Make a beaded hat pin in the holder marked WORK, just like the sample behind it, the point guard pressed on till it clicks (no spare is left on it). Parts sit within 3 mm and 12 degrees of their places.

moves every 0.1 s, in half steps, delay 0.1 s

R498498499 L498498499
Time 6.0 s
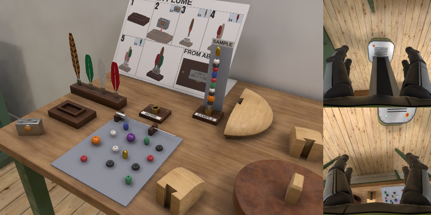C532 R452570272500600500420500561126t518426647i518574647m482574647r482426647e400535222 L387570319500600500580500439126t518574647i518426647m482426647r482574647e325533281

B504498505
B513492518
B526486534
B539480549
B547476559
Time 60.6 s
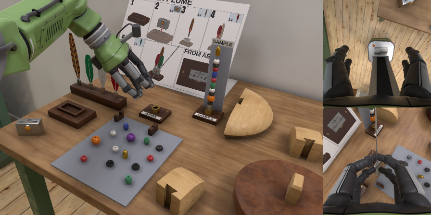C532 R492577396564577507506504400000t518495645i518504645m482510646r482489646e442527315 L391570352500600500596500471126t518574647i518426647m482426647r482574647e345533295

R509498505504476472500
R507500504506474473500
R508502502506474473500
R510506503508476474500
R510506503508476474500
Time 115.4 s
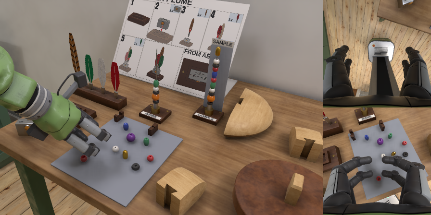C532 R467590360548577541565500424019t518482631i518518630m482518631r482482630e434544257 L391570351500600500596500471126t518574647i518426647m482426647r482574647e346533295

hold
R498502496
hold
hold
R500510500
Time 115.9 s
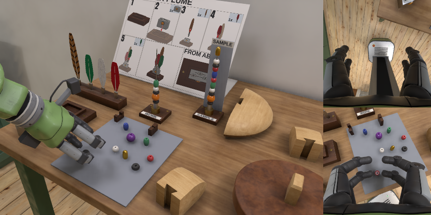C532 R465591357548578541565500424019t518482631i518518630m482518631r482482630e435544255 L391570352500600500596500471126t518574647i518426647m482426647r482574647e346533295

R500522500
R498526499
R498520499502500501500t500502500i500497500m500497500r500502500
R499514497t500505500i500495500m500495500r500505500
R499510497m500495500
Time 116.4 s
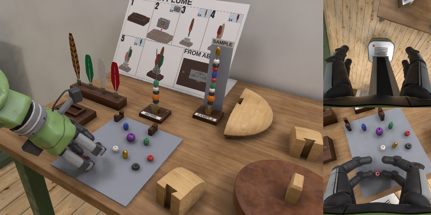C532 R465597357548578541565500424017t518483631i518517631m482517631r482483630e434545255 L391570352500600500596500471126t518574647i518426647m482426647r482574647e346533295

Rt500504500i500495500m500495500r500505500
Rt500503500i500495500m500499500r500500501
Rt500503500i500495500r500499500
Rt500504500i500495500
Rt500504499i500495500m500500499
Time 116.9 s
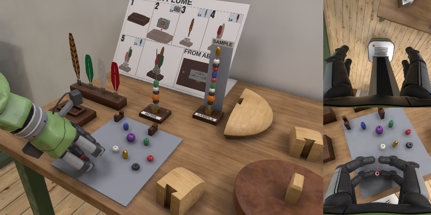C532 R465598357548578541565500424004t518489631i518509631m482514631r482486631e435545255 L391570351500600500596500471126t518574647i518426647m482426647r482574647e346533295

Rt500504500i500495500
Rt500504500
Rt500499500i500499500m500499500r500501500
R499488497t500501498i500496497m500496498r500504498
R499468497m500495498
R504442505t500503498i500495497m500495498r500505498
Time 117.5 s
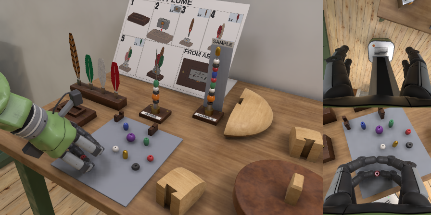C532 R465598357548578541565500424000t518492631i518506632m482514631r482485631e434545254 L391570352500600500596500471126t518574647i518426647m482426647r482574647e346533295

R511422513
R524414530i500496498
R540418551
R551426564
R555430569
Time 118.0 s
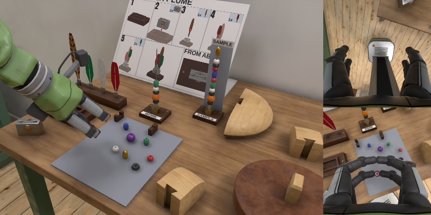C532 R469580362548578541565501424000t518493630i518505630m482513630r482487630e435541262 L391570351500600500596500471126t518574647i518426647m482426647r482574647e346533295

R555430569
R555430569
R556430567
R556428567
R553436568
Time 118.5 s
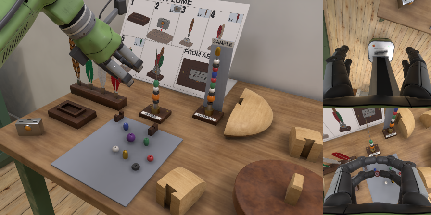C532 R486560383548578541565500424000t518493630i518505630m482513630r482487630e440534286 L391570352500600500596500471126t518574647i518426647m482426647r482574647e346533295

R553450568
R549468563
R542484555
R531496539
R520500525
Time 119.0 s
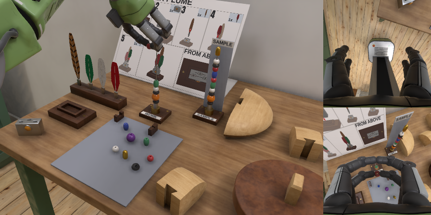C532 R500549401548578540565500424000t518493630i518505630m482513630r482487630e449523305 L391570352500600500596500471126t518574647i518426647m482426647r482574647e346533295

R509500512
hold
R499500497
hold
hold
